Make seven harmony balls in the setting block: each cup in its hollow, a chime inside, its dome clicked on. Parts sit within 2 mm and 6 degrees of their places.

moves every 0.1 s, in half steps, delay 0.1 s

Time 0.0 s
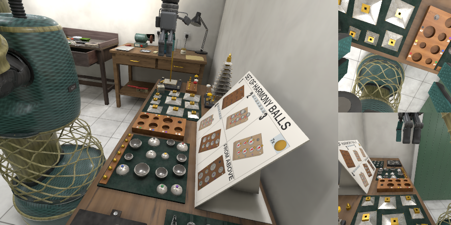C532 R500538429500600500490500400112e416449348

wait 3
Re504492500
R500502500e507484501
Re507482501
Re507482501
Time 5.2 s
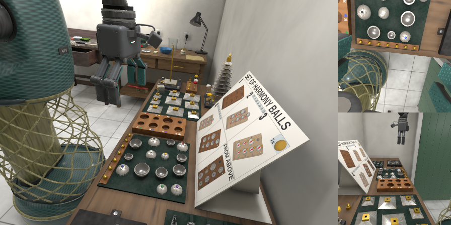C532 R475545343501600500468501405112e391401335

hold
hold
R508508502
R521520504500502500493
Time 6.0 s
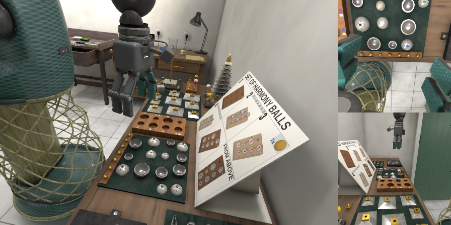C532 R484553344500600500457500410084e402403338

R554544506500536500500
R555542508501536497468
R555542508501536497500
R552544507500536500500
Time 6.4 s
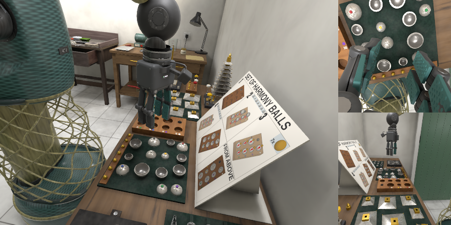C532 R496563345500600500434500425039e419409346

R551546506500536500500
R550548507501538497500e558538522
R547548506501536497500e557540523
R542552506499536498500e556542526
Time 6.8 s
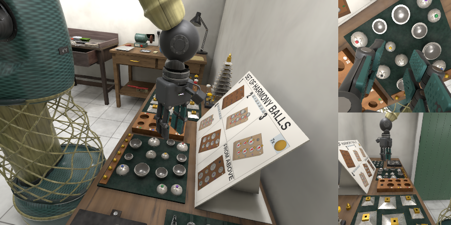C532 R507573347499600500415500447039e434417352

R540556505499536498500e556544526
R535558505500536500500e552546523
R527554503500532500500e546542520
R518550504501524497500
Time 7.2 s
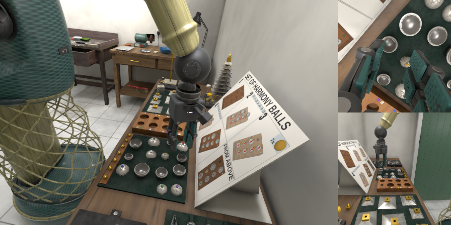C532 R515586347499600500404499472039e446427358

R511538503501514497500
R505526502
R503512501
hold
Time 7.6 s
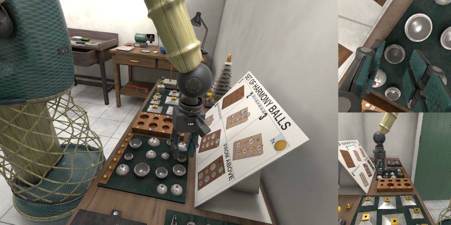C532 R518594348500600500402500481039e453434360

R501498502
hold
R500500500
hold
R499506498
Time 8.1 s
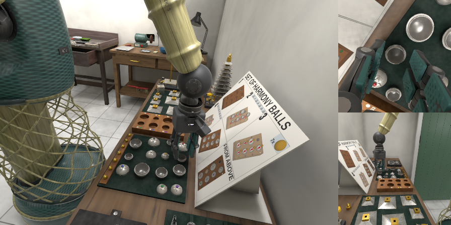C532 R518594348500600500402500481039e453434360

R499520498
R501526497
R499522498
R497512499
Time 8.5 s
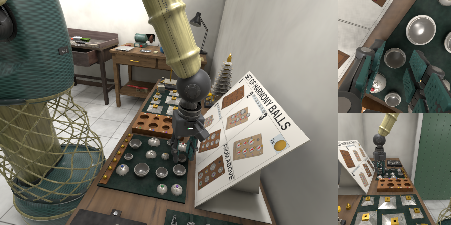C532 R518597347500600500402500480039e455437359

hold
hold
R501498502500500500487
hold
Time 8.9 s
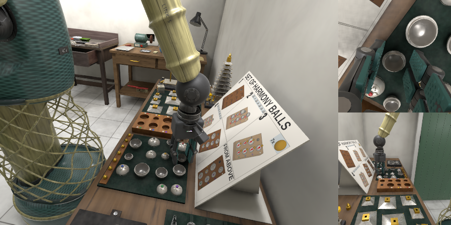C532 R518599347500600500402500480039e456438359

R500500500
hold
R500500500
R500500500500500500495
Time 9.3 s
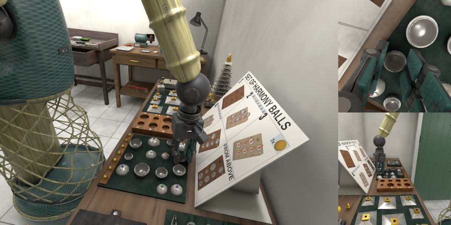C532 R518599347500600500402500480030e456438359

hold
hold
R500488500
R499474503
R495460512500494500500
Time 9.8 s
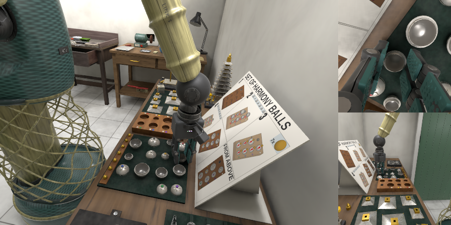C532 R518598347500600500402500480029e455437359

R490458526498486501500
R481466552498478501500
R473480575500470500500
R468492587500468500500
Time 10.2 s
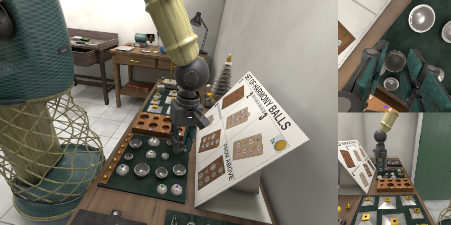C532 R515590353500600500404500471029e450431363

R467502592501470502500
R469506591500470500500
R468510587500470500500e497494536
R473512570501474502500
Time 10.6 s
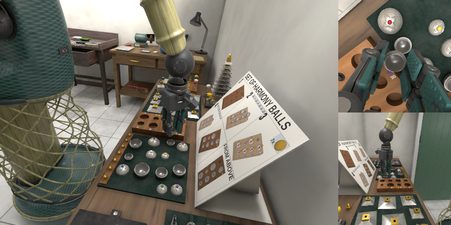C532 R508590375500600499416500446029e448426375

R481512552501478502500
R489510534502486499500
R493508520502492499500
hold
